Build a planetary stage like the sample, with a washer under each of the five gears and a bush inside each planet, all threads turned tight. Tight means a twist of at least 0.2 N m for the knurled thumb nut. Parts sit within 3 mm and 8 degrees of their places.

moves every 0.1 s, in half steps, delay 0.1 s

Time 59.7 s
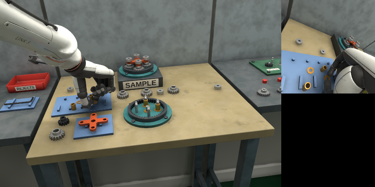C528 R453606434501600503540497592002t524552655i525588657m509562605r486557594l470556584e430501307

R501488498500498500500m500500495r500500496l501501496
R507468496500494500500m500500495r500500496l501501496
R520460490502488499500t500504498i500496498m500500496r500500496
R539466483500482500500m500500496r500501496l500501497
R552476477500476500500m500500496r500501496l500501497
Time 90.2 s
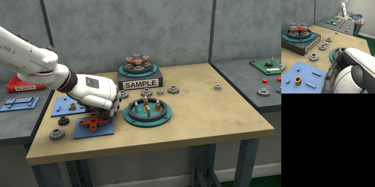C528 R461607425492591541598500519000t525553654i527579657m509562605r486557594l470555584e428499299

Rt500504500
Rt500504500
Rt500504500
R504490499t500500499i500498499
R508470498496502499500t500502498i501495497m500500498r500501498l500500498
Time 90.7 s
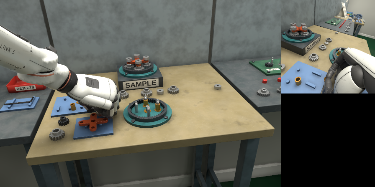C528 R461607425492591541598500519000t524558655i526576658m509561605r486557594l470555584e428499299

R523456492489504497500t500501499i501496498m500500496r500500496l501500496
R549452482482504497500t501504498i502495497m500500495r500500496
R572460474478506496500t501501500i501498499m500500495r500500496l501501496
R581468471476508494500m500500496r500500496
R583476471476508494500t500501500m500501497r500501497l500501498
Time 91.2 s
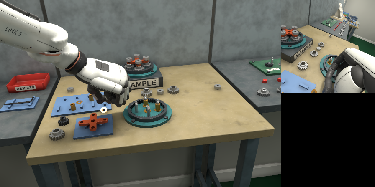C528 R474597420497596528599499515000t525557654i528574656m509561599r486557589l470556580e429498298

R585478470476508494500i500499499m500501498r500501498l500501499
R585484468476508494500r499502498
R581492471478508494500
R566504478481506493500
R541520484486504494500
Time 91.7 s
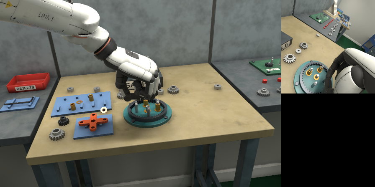C528 R497593412502600507600498508000t525557654i527575657m509562597r486559586l469557578e433500304

R521524492491504496500
hold
hold
hold
hold
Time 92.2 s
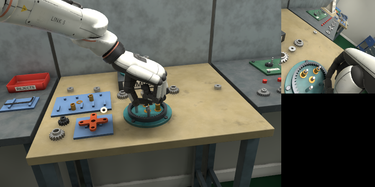C528 R501597410504600501600496507000t525557654i527575657m509562597r485559586l469557578e435502309

R499500498
Rt500498500i500502500m500500502r500500502l501499501
Rt500492500i499510500m500500503r500500503l500499502
Rt500488500i498514500m500500503
Ri498512500m500500503r500500503l500500502
Rm500499506r500500503l500500502
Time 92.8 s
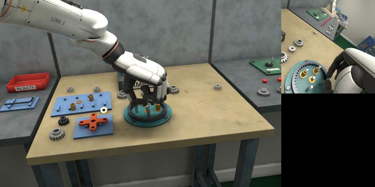C528 R501597410504600501600496507002t525550654i526584656m509562599r486558588l469556580e435502309

Rr500500503l501500502
Rm500500503r500500503l501500502
R498496499m500500501r500499502l501500502
R482486503r500499502
R463478510500498500500m500500501l500499501
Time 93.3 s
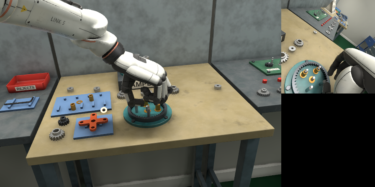C528 R500596410504600501600496506010t524545654i525590657m509561605r486558593l470556583e435502308

R437486521l500499501
R414498528500498500500
R403508533500496500500
R403512533499496502500
R405518530499496502500l501500500
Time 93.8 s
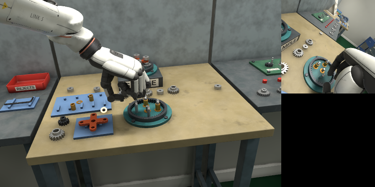C528 R482595416505600501600495509010t524545654i525590657m509561606r486557594l469555584e431502310

R410524529
R433528521501498502500
R462530513501498504500
R483520505
hold
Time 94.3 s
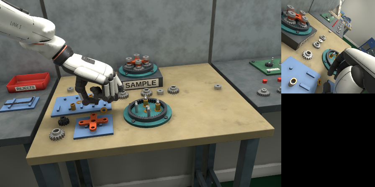C528 R462602423504600501599496511010t524545654i525590657m509561606r486557594l470555584e427504317

hold
hold
hold
hold
R503502497515496500500
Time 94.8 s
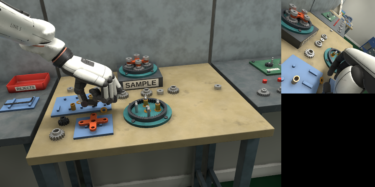C528 R462602423503600501599497511010t524545654i525590657m509561606r486557594l470555584e427504317

R503506495530494502500
R504508493536492504500
R503508495536492504500
R502510493536492503500
R502510493534494503500
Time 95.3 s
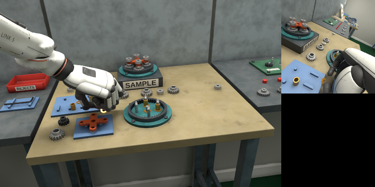C528 R462605424499596528599496516010t524545654i525590657m509561606r486557594l470555584e427500305

R500506494521496502500
R499502496509498502500
R500498500
hold
hold
hold
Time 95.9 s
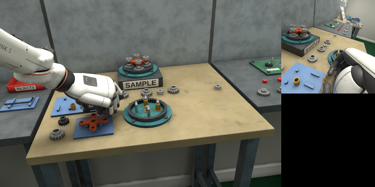C528 R462606424497592540598495519010t524545654i525590657m509561606r486557594l470555584e427499299

R497490497496500501500
R493484498495500504500
R493486498
hold
hold
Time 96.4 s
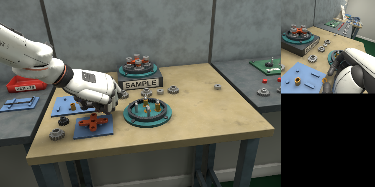C528 R461603424496592538598497519010t524545654i525590657m509561606r486557594l470555584e427498298

hold
R502502501
R503504503501500504500
R504506505504498505500
R504506505504498505500
R502508501
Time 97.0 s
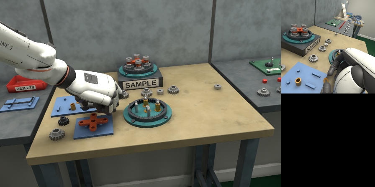C528 R461605425493592539598499519010t524545654i525590657m509561606r486557594l470555584e428499299

R500508500
R499508498
R499506498
R499504498
hold
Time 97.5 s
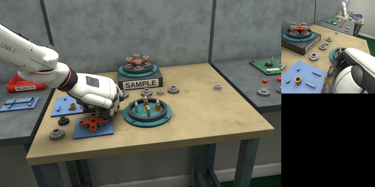C528 R461607425492592539598500519010t524545654i525590657m509561606r486557594l470555584e428499300

hold
R502498499
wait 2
Rt500502500i500498500
Rt500504500i500496500
Ri500496500
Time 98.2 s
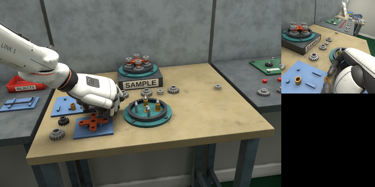C528 R461607425492592539598500519009t525546654i525589657m509561606r486557594l470555584e428499300

Rt500503500i500496500
Rt500502500i500495500
Rt500502500
Rt500503500i501495500
Rt500503500i501495500
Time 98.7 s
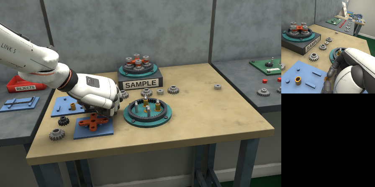C528 R461607425492592539598500519002t525549654i525583657m509561606r486557594l470555584e428499300

Rt500503500i501495500
Rt500503500i500495500
Rt500504500i500495500
hold
R499496498t500504500
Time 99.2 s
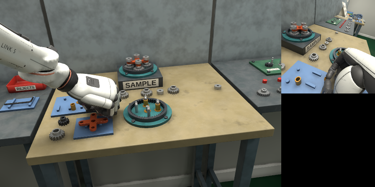C528 R461607425492592539598500519000t525554654i526576657m509561606r486557594l470555584e428499300

R503480497498500499500t500504500
R511460495493502498500t500501500i500499499
R537452485487506497500t500501499i501497498m500500498r500500498l500500499
R563456479481506497500t500501499m500500496r500500496l500501497
R577464472478506496500m500499495r500500496l501500496
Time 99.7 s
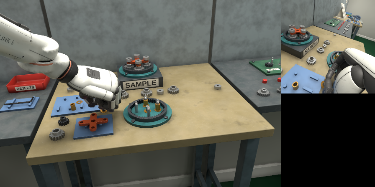C528 R467600423495594533599499517000t524557655i527575657m509561604r486557593l470555584e429499298

R583472471476508494500m500500495r500500496l501501496
R587476470476508494500m500500496r500501497
R587480470476508494500m500501497r500501497l500501498
R583488469477508492500r500501498
R577498472479508491500
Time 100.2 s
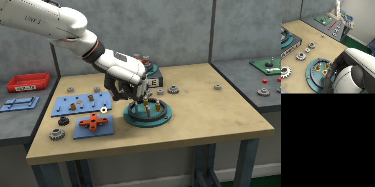C528 R490593414500599512599499511000t524557655i527574657m509562598r486558587l470557579e433500304

R555514481484506494500m500500499r500501499
R530526488489504497500
R511518495
hold
hold
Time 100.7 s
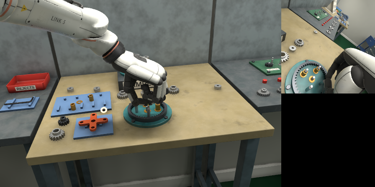C528 R501597410503600501600497507000t524557655i527574657m509562597r486559586l470557578e436502309

R499498498499500498500
hold
hold
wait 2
R498498499
Rt500501499
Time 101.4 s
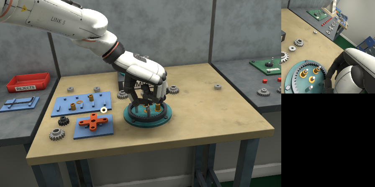C528 R501597410504600500600496507000t524557655i527574657m509562597r486559586l470557578e435502309

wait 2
Rt500500499i500500499m500500501
Rt500495500i499506500m500500503r500500503l500499502
Rt500490500i498513500m500498505r499501504l501498504
Rt500489501i498514501m500498506r499501505l501498504
Ri499510500m499499504r500500503l501499503
Rm499501503r500499502l500500502
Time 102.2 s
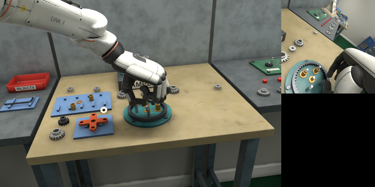C528 R500597410504600500600496507004t524548654i525586657m509560602r486559590l470555582e435502309

Rl500501502
Rm500501502r500499502
R490492501m500501501
R473482507r500499501
R448480516500498500500
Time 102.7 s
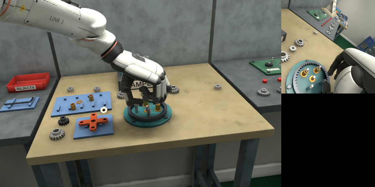C528 R499596410504600500600496507011t524544655i525590657m509561605r486558594l470556585e435502309

R426492525
R410504529501498502500
R405512530501496502500
R403516533
R407520532501498502500
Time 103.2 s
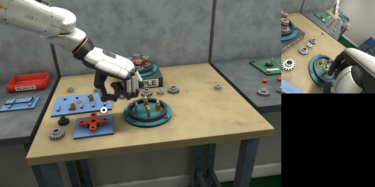C528 R474596419504600501599496510011t524544655i525590657m509562605r486557594l470556585e429503312

R424524525501498502500
R448530516
R473526507499498504500
R492512500
R499500498501498502500
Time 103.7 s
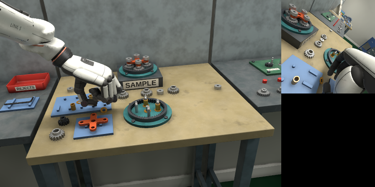C528 R461602423503600500599497511011t524544655i525590657m509562605r486557594l470556585e427505317

hold
R501498498
hold
hold
R501498498
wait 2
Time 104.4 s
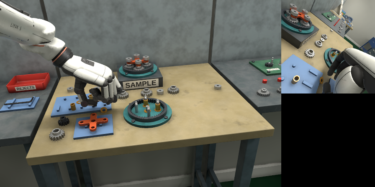C528 R462602423503600500599497511011t524544655i525590657m509562605r486557594l470556585e427504317

R501498498
hold
R501496498
R499492498501492498500
R499486498503480495500
R499488498503470495500
R499492498503466495500
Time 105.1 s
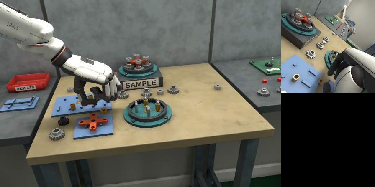C528 R462601423505600502598495521011t524544655i525590657m509562605r486557594l470556585e427503314

R499494498504464493500
R499494496504464493500
R499494496504464493500
R499494498504464493500
R502494499505464495500
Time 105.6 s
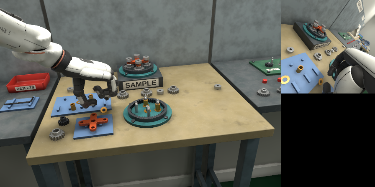C528 R462599423511599507584487553011t524544655i525590657m509562605r486557594l470556585e427500303

R502496499505464495500
R502498499504462493500
R502498501504464493500
R502498501505464495500
R502498499505464495500
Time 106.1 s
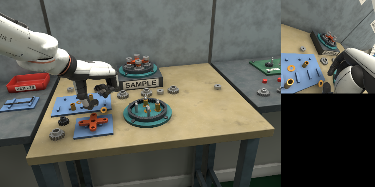C528 R462599425514598514559481578011t524544655i525590657m509562605r486557594l470556585e428498295

R502498499505464495500
R502500501505464495500
R502500501503474495500
R502498499501484498500
R502498499502486499500
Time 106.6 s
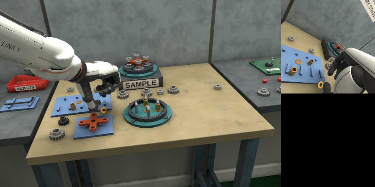C528 R462599425514597521531476592011t524544655i525590657m509562605r486557594l470556585e429497290

R502500499502486499500
R500500500501488498500
R499500498501490498500
R501500498502490499500
R502500499500492500500
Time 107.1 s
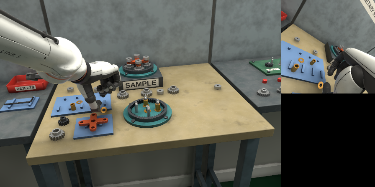C528 R463599426514596524520474594011t524544655i525590657m509562605r486557594l470556585e429497290

R502498499500492500500
R500498500500494500500
R499498498500496500500
R500500500500496500500
hold
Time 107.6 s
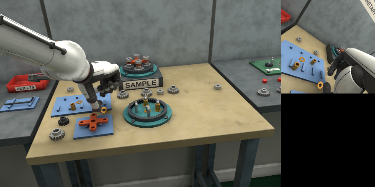C528 R463599426514596524516474595011t524544655i525590657m509562605r486557594l470556585e429497290

hold
R499498498
hold
hold
hold
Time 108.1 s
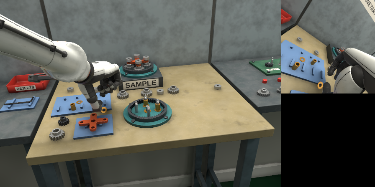C528 R463599426514596524515474595011t524544655i525590657m509562605r486557594l470556585e429497290

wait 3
R498500501
hold
R499498498
hold
R502498499499502504500
R504498501494508516500
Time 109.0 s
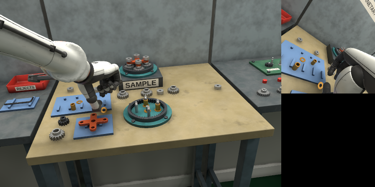C528 R462599426512596524516475595011t524544655i525590657m509562605r486557594l470556585e429497291

R504498501490514525500
R504500499489518528500
R504500499489522526500
R504500501487524522500
R504500499487526520500
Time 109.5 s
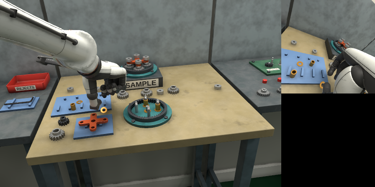C528 R462599426493599514535489593011t524544655i525590657m509562605r486557594l470556585e431498294

R504502499488528516500
R504502499489530513500
R501504498491532511500
R499502498492530508500
R499500498495524505500
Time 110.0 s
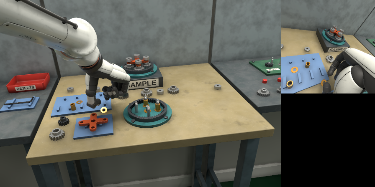C528 R463601425481598508561505579011t524544655i525590657m509562605r486557594l470556585e432499298

R499502498499520502500
R499502498498518501500
R499502498498518501500
R499502498498518501500
R499502496500518500500
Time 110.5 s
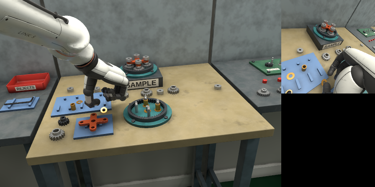C528 R463601425480598510575508566011t524544655i525590657m509562605r486557594l470556585e431499300

R499502496500518500500
R499502496500518500500
R499502496502520499500
R497502497504520499500
R497502497503520497500
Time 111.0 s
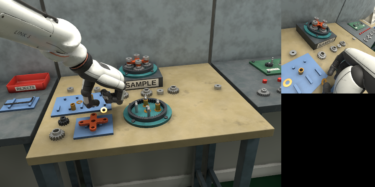C528 R462602425482597515585508551011t524544655i525590657m509562605r486557594l470556585e430499300

R499504496503520497500
R499506496506518498500
R499506496508520498500
R497502497507520496500
R496504495507520496500
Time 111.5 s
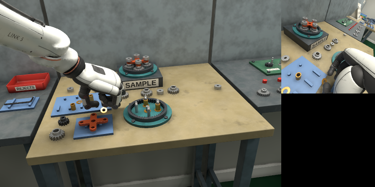C528 R462604425488597523594504534011t524544655i525590657m509562605r486557594l470556585e429499301

R498506494509520495500
R498506494509518495500
R497504497510518497500
R497504497510516497500
hold
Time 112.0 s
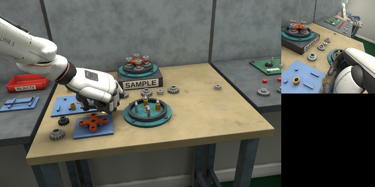C528 R462605424496594533599498517011t524544655i525590657m509562605r486557594l470556585e428499301

hold
hold
hold
R502502499
R503506503
R504508505
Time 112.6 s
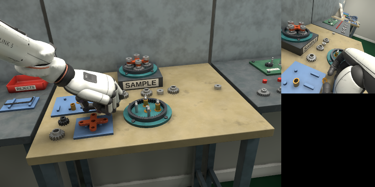C528 R462606425497594534599498515011t524544655i525590657m509562605r486557594l470556585e427499302

R503508503
R502508501
R500510500
R499508498
R499506498
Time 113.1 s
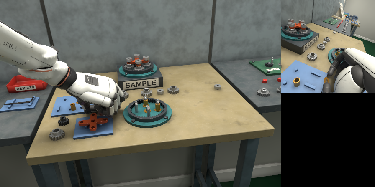C528 R462609426497594534599498515011t524544655i525590657m509562605r486557594l470556585e428500304

R501502498500502500500
hold
Rt500501499
Rt501503499i500497499m500500498r500500498l501500498
Rt501506498i501495498m500500495r500500496l501500496
R500500500i500495498r500500496
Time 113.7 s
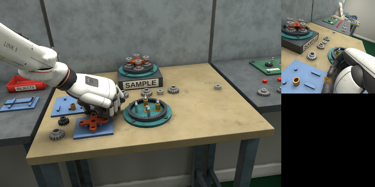C528 R463609425498594534599497514010t524545654i525590656m509562605r486557593l470556584e428500305

Rt500505498i500495498m500500495r500500496l501501496
Rt500504499i500496499m500500496r500500496l501501496
Rt500502500i500498500m500500496r500501496
R499500498t500501500i500499500m500500496r500501496l500501497
Rt500500501i500499501m500500496r500501496l500501497
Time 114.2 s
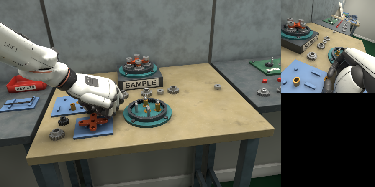C528 R463609426497594534599497514000t525552652i526583654m509562597r486557586l470557578e428500305

Rm500501498r500502498l500501498
Rm500501500r499502500l501500500
Rt500501500i500498500m500501502r499501501l500499501
Rt500502500m500500501
Rt500503500i500497500
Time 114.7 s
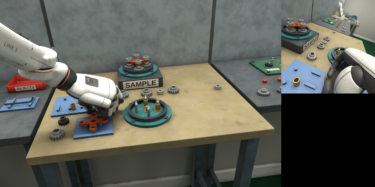C528 R463609426498594534599497514000t525553653i526582655m509563595r486559584l469557576e428500305

Rt500501500i500499500l501500500
R499498498i500499500m500500501
R499496498r500500501l501500501
R499492498t499500500i500498500
R499486498t500501500
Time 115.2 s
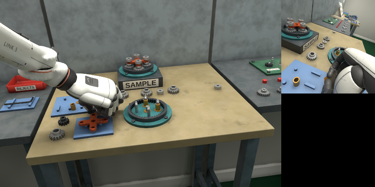C528 R463609425497594534599498514000t525554653i526582655m509562595r486559585l469557577e428500305

R501484498t500500502i500500502m500500510r500498509l501498508
R501490498t500502502i500497502
Rt499503501
Rt499504500i500495500
Rt500493500i500505500
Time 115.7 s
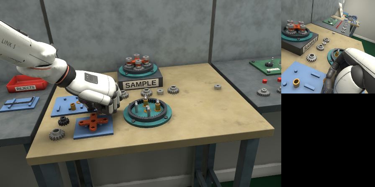C528 R463607425497594534599498514000t525556655i526579657m509562604r486557594l470555585e428500303

Rt500487500i499511499
hold
Ri499506500
hold
hold
